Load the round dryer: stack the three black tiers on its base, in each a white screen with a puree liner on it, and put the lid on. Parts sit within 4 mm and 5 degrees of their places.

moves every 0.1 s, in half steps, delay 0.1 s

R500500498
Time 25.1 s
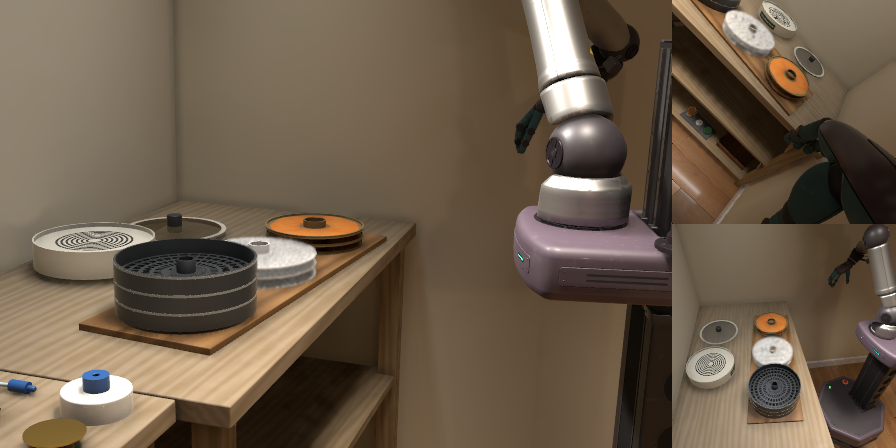C513 R608562688500600500400500510096t515488623i521606624m504606625r487607622l472604602e582475630

B505500496
B517500484
B533499470
B547499458
B554498452
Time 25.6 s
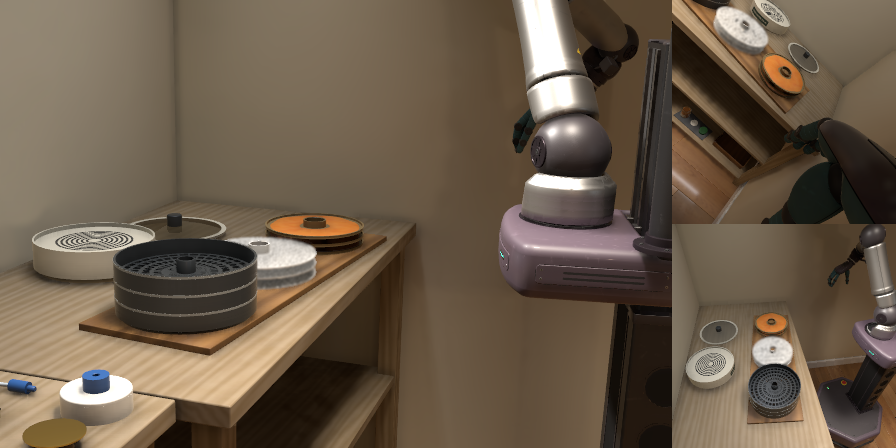C513 R606562689500600500401500516096t515488623i521606624m504606625r487607622l472604602e578475632

B554498452
B547498457
B535499468
B519500482
R506498497
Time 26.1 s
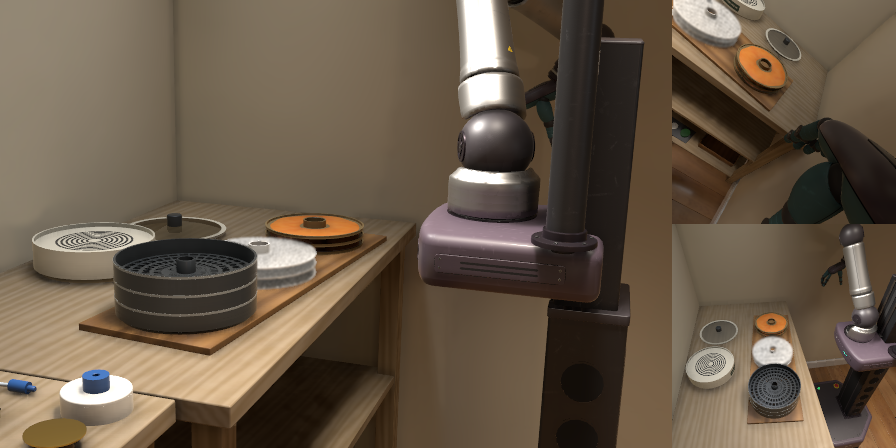C513 R596562693500600500405500531096t515488623i521606624m504606625r487607622l472604602e560475641

hold
hold
hold
hold
hold
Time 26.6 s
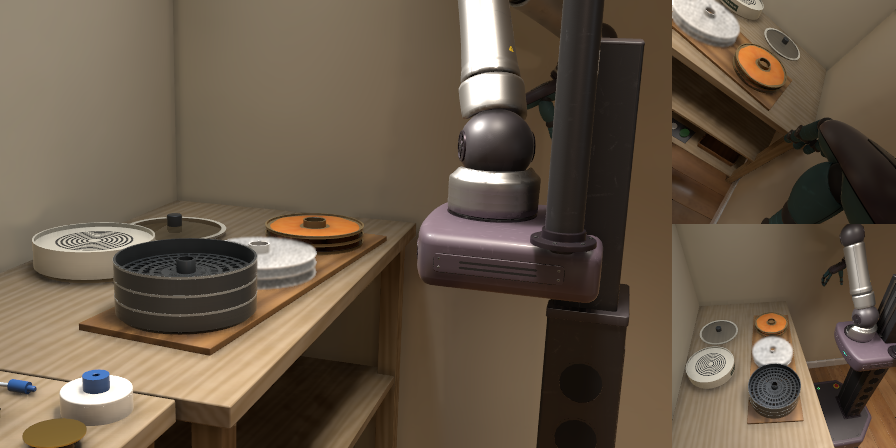C513 R597562692500600500405500531096t515488623i521606624m504606625r487607622l472604602e560475642

hold
hold
hold
Ri501500500r500492501l500499501
Ri502500500m501500500r500462496l502480507
Rm502500500r502438471l505448498
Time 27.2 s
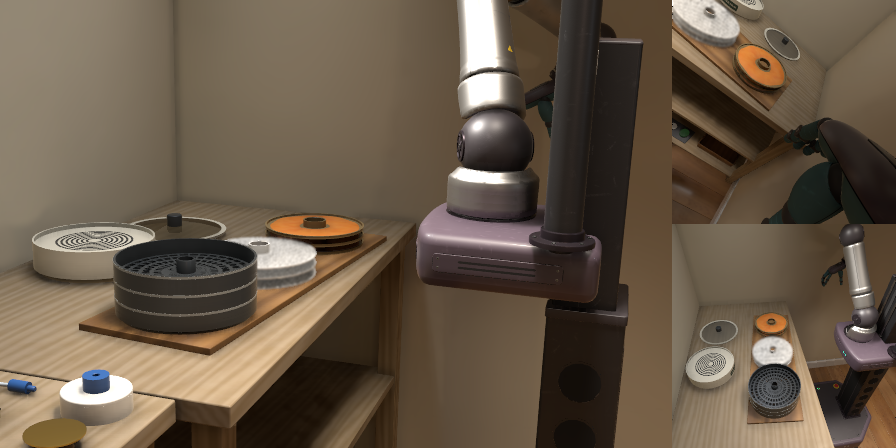C513 R597562692500600500405500531096t515488623i522605624m504606625r487600622l472603603e560475642

Ri502500500m502500500r503448450l507439471
Rr503476452l505461452
Rl502488465
Rl500500484
Rl500501495
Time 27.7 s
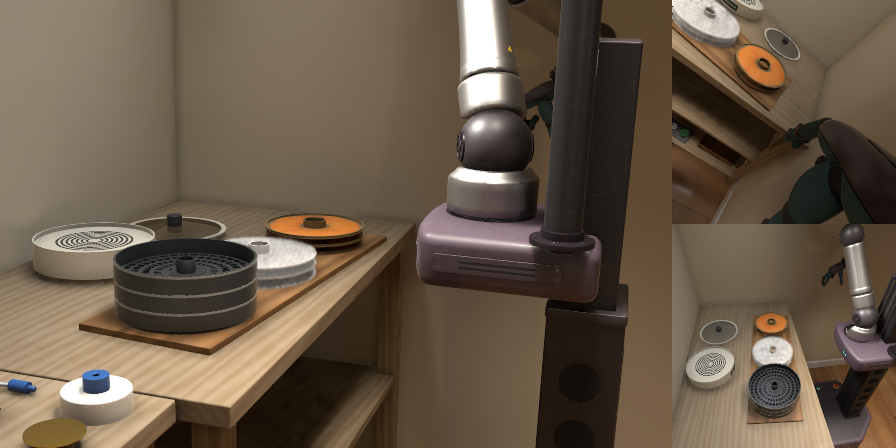C513 R597562692500600500405500531096t515488623i524605624m506606625r490540567l479538564e560475642

R492500499t500511501i500485501m500488500
R478500498t500512501
R454502498500498500500t500513501i500488500m500488500
R426504495t500512500i500489500m500488500
R398506494500496500500t500512500i500490500m500488500
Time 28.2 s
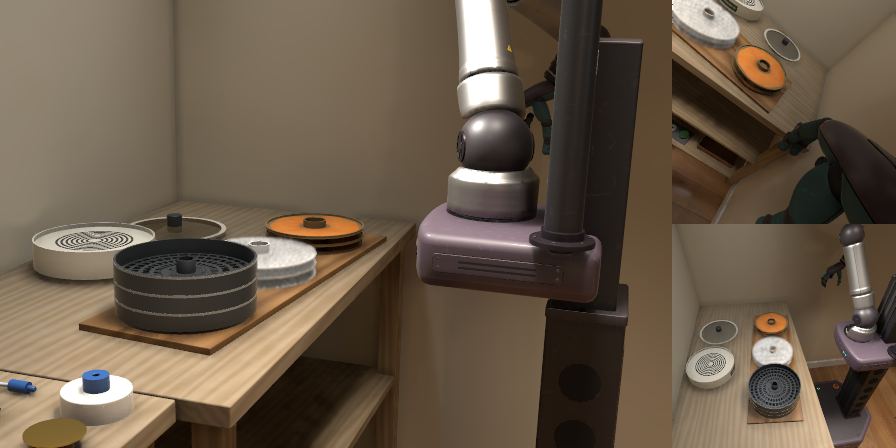C513 R593563692500600500405500531074t515502624i524589625m506593625r490540567l478539560e558474640

R374510490500496500500t500510500i500496500m500490500
R359510487500494500500t500504500i500497500
R351512482m500499500
R348512475500494500500t501511499i499492499m500495499r500500498l501500498
R350512472t500503500i500498500m500497500r500500499l501500499
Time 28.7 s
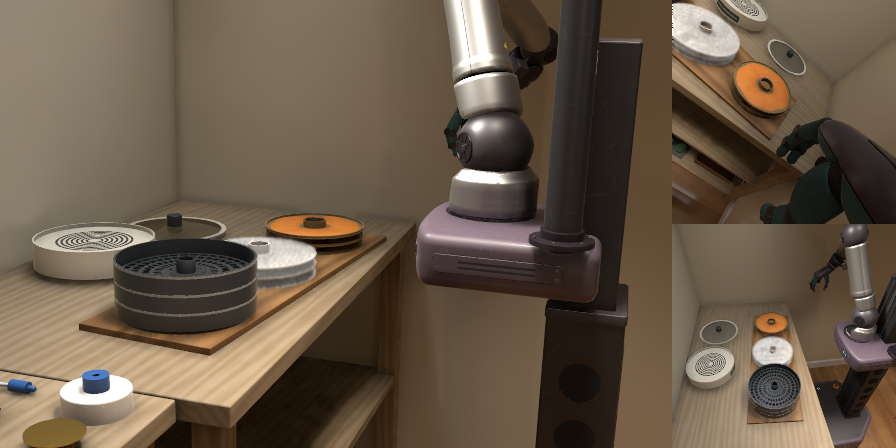C513 R564565690500600500404500527050t515514624i524578625m506580625r490540566l479539560e548468626

R351512466500494500500t500499500i500502500m500501500
R353512462m500502500r500500501l500500501
R354512456502494502500m500502500
R356512450502494502500
R359512444
